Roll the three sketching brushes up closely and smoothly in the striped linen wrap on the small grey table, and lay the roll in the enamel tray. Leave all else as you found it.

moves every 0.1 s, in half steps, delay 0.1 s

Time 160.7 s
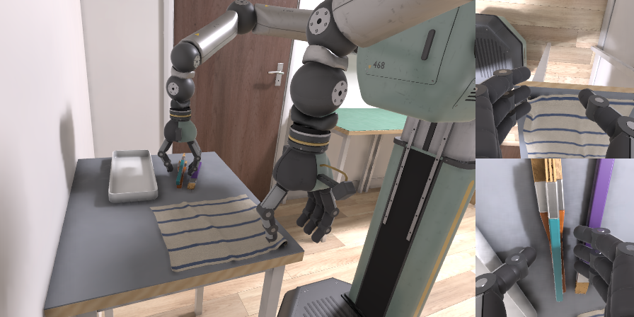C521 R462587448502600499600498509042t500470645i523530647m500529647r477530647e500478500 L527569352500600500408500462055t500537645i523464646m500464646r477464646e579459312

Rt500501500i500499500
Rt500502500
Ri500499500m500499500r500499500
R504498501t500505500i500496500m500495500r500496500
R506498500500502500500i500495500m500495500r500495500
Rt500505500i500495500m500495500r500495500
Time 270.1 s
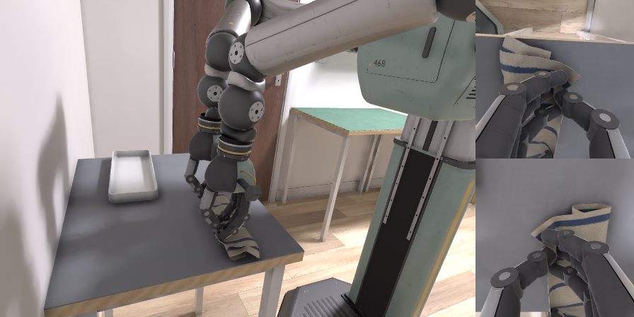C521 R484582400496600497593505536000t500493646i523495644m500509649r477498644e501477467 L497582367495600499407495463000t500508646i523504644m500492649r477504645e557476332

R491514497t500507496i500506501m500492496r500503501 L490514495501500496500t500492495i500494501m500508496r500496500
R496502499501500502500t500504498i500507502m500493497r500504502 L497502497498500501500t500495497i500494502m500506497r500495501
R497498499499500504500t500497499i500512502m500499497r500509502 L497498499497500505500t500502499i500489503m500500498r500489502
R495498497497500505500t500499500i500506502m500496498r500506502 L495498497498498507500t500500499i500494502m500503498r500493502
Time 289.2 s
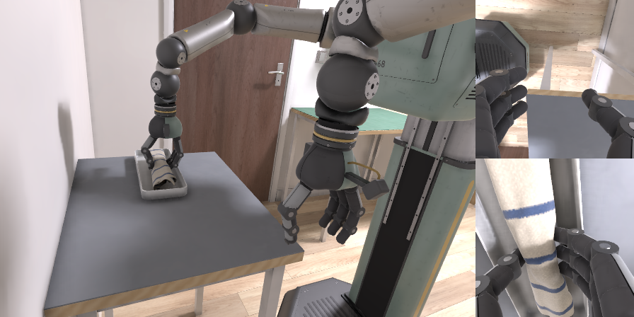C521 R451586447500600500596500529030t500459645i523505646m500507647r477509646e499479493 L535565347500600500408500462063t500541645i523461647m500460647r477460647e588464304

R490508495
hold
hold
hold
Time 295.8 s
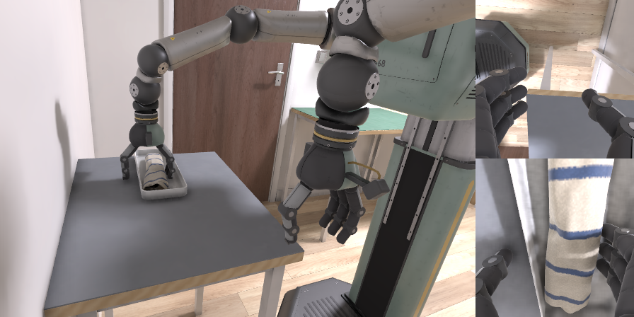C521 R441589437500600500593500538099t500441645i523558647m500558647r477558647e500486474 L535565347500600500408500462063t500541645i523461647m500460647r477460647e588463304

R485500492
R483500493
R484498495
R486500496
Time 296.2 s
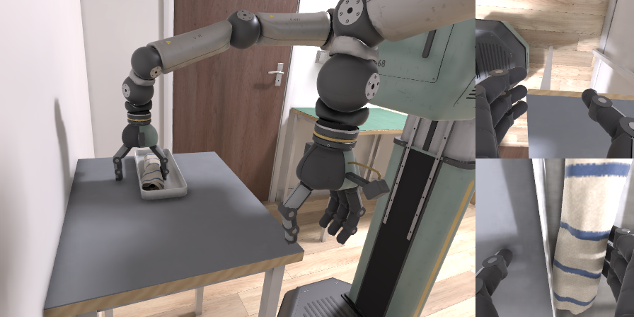C521 R437589435500600500593500537099t500441645i523558647m500558647r477558647e502489465 L535565347500600500408500462063t500541645i523461647m500460647r477460647e588463304

R490498495
R492498496i500499500
R496498499
hold
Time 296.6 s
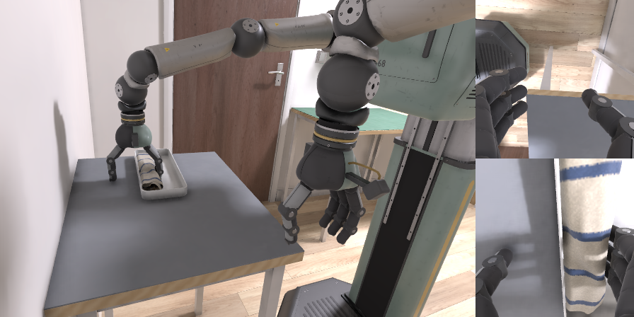C521 R434589434500600500593500538100t500441645i523559647m500558646r477559647e505495457 L535565347500600500408500462063t500541645i523461647m500460647r477460647e588463304

R503498503
R505498503
hold
hold
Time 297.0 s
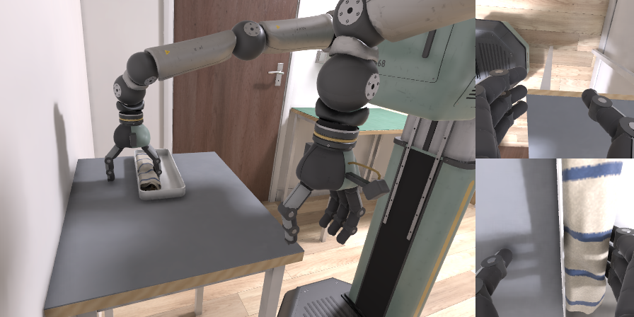C521 R433589433500600500593500538100t500441645i523558647m500559646r477559647e505495456 L535565347500600500408500462063t500541645i523461647m500460647r477460647e588463304

hold
R513496509e497500503
R522488510m500499500r500498500e491488518
R522470510r500499500e485472532
R520450511
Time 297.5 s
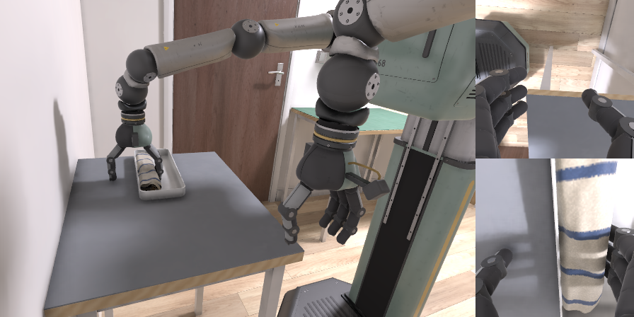C521 R434588434500600500593500538100t500441645i523558647m500558646r477558647e504494459 L535565347500600500408500462063t500541645i523461647m500460647r477460647e588463304

R524434511
R531422513
R546420521
R561424527e496432587
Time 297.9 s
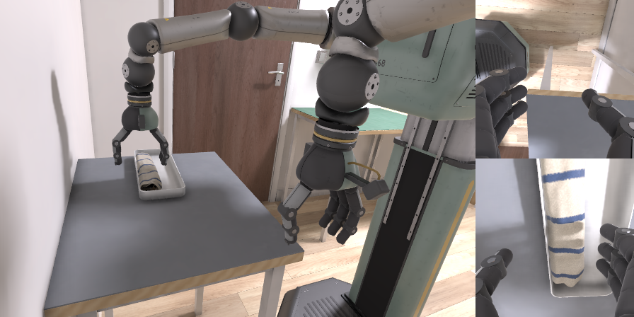C521 R439575436500600500593500537100t500441645i523558647m500558646r477558647e500481474 L535565347500600500408500462063t500541645i523461647m500460647r477460647e588463304

R569436539e504430589
R574450550e511446591
R573464559e516456587
R566476563e520466578
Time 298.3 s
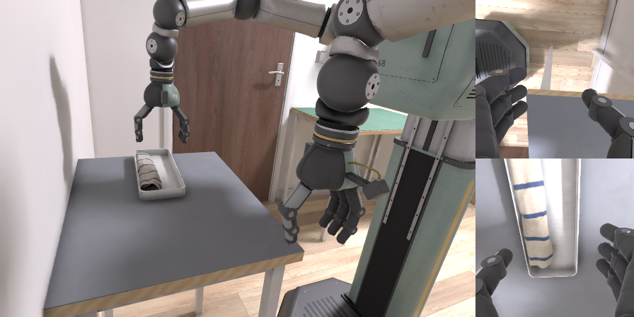C521 R452561444499600500593501537100t500441645i523558647m500558646r477558647e501467496 L535565347500600500408500462063t500541645i523461647m500460647r477460647e588463304

R555482556
R540488542
R522494523
R508498506502500499500
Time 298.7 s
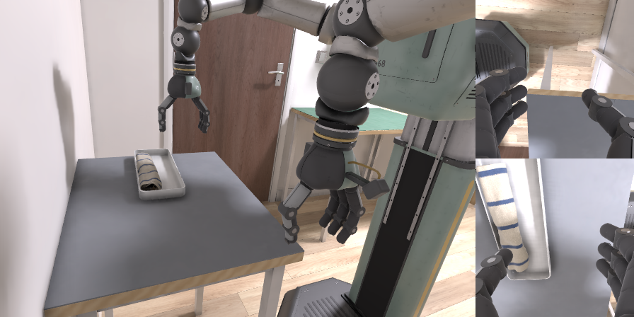C521 R464557455500600499593501537100t500441645i523558647m500558646r477558647e505462512 L535565347500600500408500462063t500541645i523461647m500460647r477460647e588463304

hold
R502498499
hold
hold
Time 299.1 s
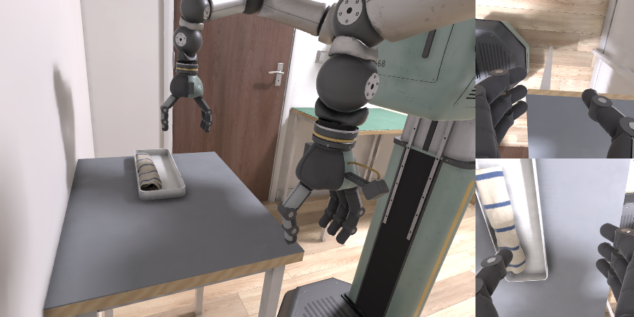C521 R464557456500600500593500537100t500441645i523558647m500558646r477558647e505462513 L535565347500600500408500462063t500541645i523461647m500460647r477460647e588463304

hold
hold
hold
hold
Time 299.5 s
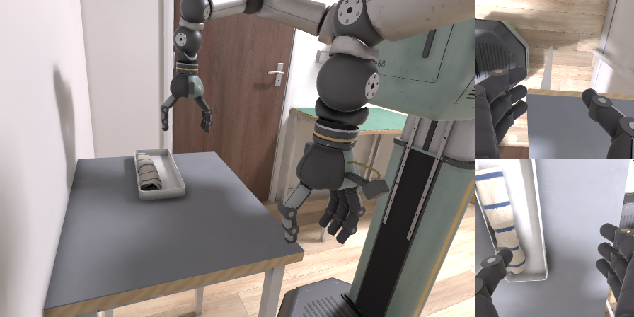C521 R464557456500600500593500537100t500441645i523558647m500558646r477558647e505462513 L535565347500600500408500462063t500541645i523461647m500460647r477460647e588463304

hold
hold
hold
hold
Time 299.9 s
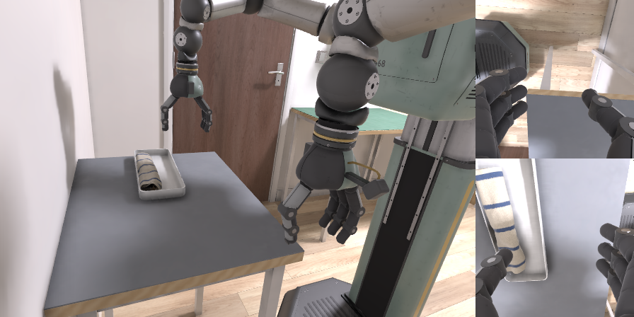C521 R464557456500600500593500537100t500441645i523558647m500558646r477558647e505462513 L535565347500600500408500462063t500541645i523461647m500460647r477460647e588463304

done
